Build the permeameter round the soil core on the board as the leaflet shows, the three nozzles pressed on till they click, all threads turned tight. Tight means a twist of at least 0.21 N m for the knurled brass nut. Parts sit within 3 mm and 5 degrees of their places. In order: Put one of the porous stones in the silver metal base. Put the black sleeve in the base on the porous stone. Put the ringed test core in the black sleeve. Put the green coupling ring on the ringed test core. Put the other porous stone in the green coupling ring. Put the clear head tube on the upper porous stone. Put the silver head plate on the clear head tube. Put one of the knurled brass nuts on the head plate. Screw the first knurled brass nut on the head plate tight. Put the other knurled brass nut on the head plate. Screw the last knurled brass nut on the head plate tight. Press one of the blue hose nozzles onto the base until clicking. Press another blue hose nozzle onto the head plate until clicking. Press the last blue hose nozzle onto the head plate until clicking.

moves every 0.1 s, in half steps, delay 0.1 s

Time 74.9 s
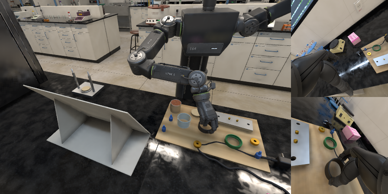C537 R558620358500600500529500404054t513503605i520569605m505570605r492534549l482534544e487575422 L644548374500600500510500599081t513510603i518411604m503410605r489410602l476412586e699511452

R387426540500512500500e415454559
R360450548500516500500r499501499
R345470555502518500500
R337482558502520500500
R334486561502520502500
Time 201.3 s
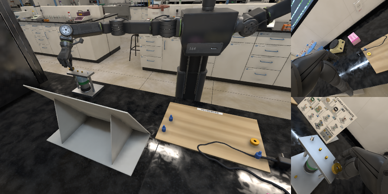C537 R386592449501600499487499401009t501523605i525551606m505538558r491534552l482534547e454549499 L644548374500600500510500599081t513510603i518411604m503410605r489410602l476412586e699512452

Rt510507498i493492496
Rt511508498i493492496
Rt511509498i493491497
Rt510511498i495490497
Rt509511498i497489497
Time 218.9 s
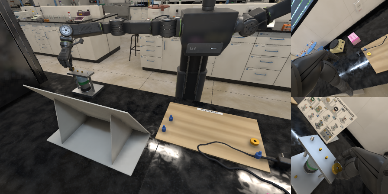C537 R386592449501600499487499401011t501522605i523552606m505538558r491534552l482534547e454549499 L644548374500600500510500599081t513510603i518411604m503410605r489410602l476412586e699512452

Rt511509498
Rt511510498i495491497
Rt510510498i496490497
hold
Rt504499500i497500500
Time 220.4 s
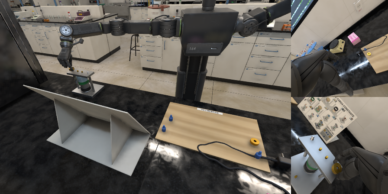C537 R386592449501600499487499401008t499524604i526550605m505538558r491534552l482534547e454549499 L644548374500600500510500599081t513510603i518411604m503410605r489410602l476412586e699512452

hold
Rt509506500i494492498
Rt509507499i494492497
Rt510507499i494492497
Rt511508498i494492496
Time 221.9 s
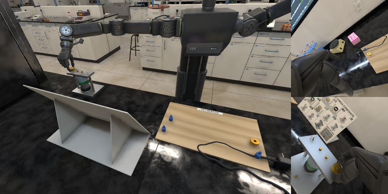C537 R386592449501600499487499401021t508514605i517558606m506538558r491534552l482534547e454549499 L644548374500600500510500599081t513510603i518411604m503410605r489410602l476412586e699512452

Rt492507500i508493500
Rt500509500i501492499
Rt506511500i495490498
Rt508511499i494489497
Rt509508500i494491498
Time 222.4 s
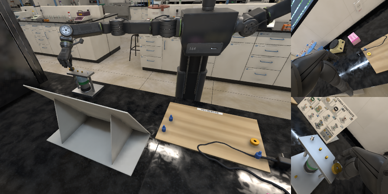C537 R386592449501600499487499401009t500523605i526550606m505538558r491534552l482534547e454549499 L644548374500600500510500599081t513510603i518411604m503410605r489410602l476412586e699512452

hold
Rt509507499i493492497
Rt510507498
Rt511508498i493492496
Rt511509498i494491496
Rt510510498i494491497
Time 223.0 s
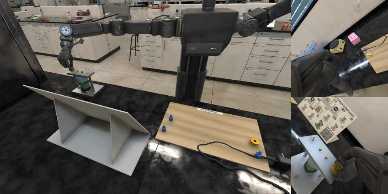C537 R386592449501600499487499401013t504520605i521553606m505538558r491534552l482534547e454549499 L644548374500600500510500599081t513510603i518411604m503410605r489410602l476412586e699512452

Rt509511498i496490497
Rt508512498
Rt503499500i498501500
Rt502496500i499504500
Rt500496499i500504499
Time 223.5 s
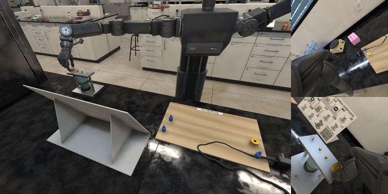C537 R386592449501600499487499401017t512518605i513556606m506538558r491534552l482534547e454549499 L644548374500600500510500599081t513510603i518411604m503410605r489410602l476412586e699512452

Rt496498499i505502499
Rt489502500i510499500
Rt486505500i513495500
Rt489507500i510493500
Rt497508500i504492500
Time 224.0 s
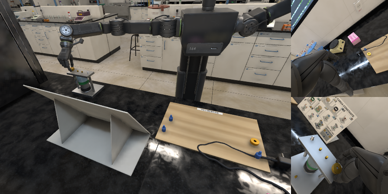C537 R386592449501600499487499401019t502516605i522557606m505538558r491534552l482534547e454549499 L644548374500600500510500599081t513510603i518411604m503410605r489410602l476412586e699512452

Rt504510500i497490499
Rt508511499i494489497
Rt509508500
Rt509507500i495492497
Ri494492497
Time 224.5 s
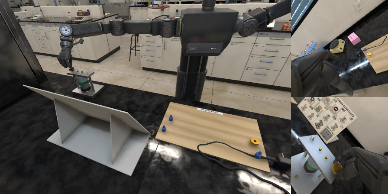C537 R386592449501600499487499401008t500524605i525550606m505538558r491534552l482534547e454549499 L644548374500600500510500599081t513510603i518411604m503410605r489410602l476412586e699512452

Rt510507499i494492497
Rt510507498i493492496
Rt511508498i494492497
Rt511509498i494491497
Rt510510498i495490497
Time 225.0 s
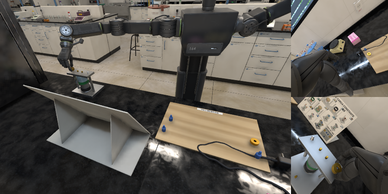C537 R386592449501600499487499401013t505520605i519553606m505538558r491534552l482534547e454549499 L644548374500600500510500599081t513510603i518411604m503410605r489410602l476412586e699512452

hold
Rt503500499i497500499
Rt501497500i499503500
Rt501496500i500504500
Rt498498500i503503500
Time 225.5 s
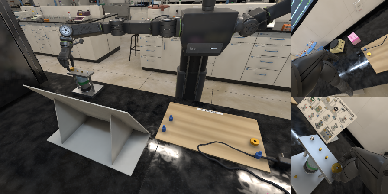C537 R386592449501600499487499401018t512516605i512556606m506538558r491534552l482534547e454549499 L644548374500600500510500599081t513510603i518411604m503410605r489410602l476412586e699512452

Rt492500500i508500500
Rt487504500i512497500
Rt487506500i512494500
Rt493507499i507493499
Rt501509500i500491499
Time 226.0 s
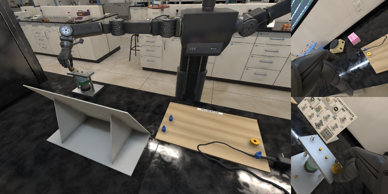C537 R386592449501600499487499401017t500517605i525556606m505538558r491534552l482534547e454549499 L644548374500600500510500599081t513510603i518411604m503410605r489410602l476412586e699512452

Rt507511499i495489497
Rt508511499i493489497
Rt509507500i494491498
Ri494492497
Rt510506500i494492497
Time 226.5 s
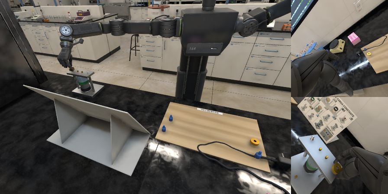C537 R386592449501600499487499401009t500523605i525551606m505538558r491534552l482534547e454549499 L644548374500600500510500599081t513510603i518411604m503410605r489410602l476412586e699512452

Rt511507498i494492496
Rt512508498i494492496
Rt512509498i494491497
Rt511510498i495490497
Rt510511498i496490497
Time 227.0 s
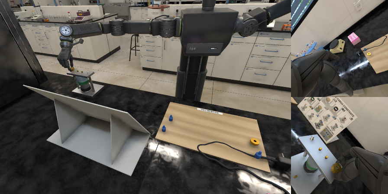C537 R386592449501600499487499401015t507519605i517555606m505538558r491534552l482534547e454549499 L643548374500600500510500599081t513510603i518411604m503410605r489410602l476412586e699512452

hold
Rt503507498i499492498
Rt501500499i500500499
Rt501496500i500504500
hold
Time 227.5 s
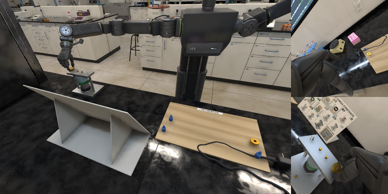C537 R386592449501600499487499401018t512517605i513556605m506538558r491534552l482534547e454549499 L644548374500600500510500599081t513510603i518411604m503410605r489410602l476412586e699512452

hold
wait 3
Rt500501500i500502500m500499502r500500502l500500501
Rt500502500i500503500m500499503r500499504l500499502
Rm500499503r500499503l500499502
Rt500508500i500494500m500500502r500500502l500499502
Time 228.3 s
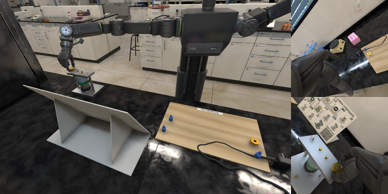C537 R386592449501600499487499401021t513516605i513561606m506537561r492534554l482533549e454549499 L644548374500600500510500599081t513510603i518411604m503410605r489410602l476412586e699512452

Ri500494500
Rt500502499i500493499
Rt500504499i500497499
Rt500509498i501493498r500500499l501500499
R502498502t500514497i501490497m500500497r500500497l501500498
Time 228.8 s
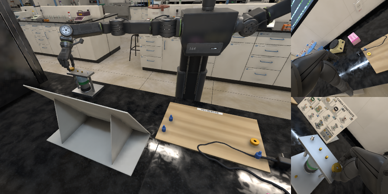C537 R386592449501600499487499401017t513518605i513557605m506537562r492534555l482532550e454549499 L644548374500600500510500599081t513510603i518411604m503410605r489410602l476412586e699512452

hold
Rl501500498
Rm500500497r500500498l501500498
Rt501512498r500500498
hold
Rm500500497r500500498l500500498
hold
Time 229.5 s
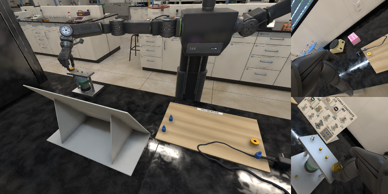C537 R386592449501600499487499401015t513519605i513556605m506537557r492534551l483533546e454549499 L644548374500600500510500599081t513510603i518411604m503410605r489410602l476412586e699512452

hold
Rm500501498r500501498l500501499
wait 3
Rr500501499l500501499
hold
hold
Rt501504499i501496499m500500501r500499501l500499501
Rt500496500i500504500m500500502r500499502l500499502
Rt498495500i501505500r500499503
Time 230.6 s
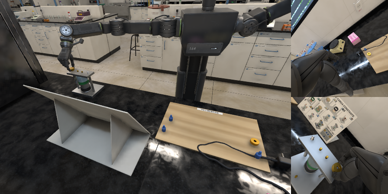C537 R386592449501600499487499401016t513519605i513556605m506538553r492535548l482534543e454549499 L644548374500600500510500599081t513510603i518411604m503410605r489410602l476412586e699512452

Rt493497500i506503500m500500502l501500502
Rt488502500i512499500m500500502r500500502l501500502
Rt486506500i514494500
Rt490507500i509493500m500500502r500500501
Rt498509500i502492499r500500501l500500501
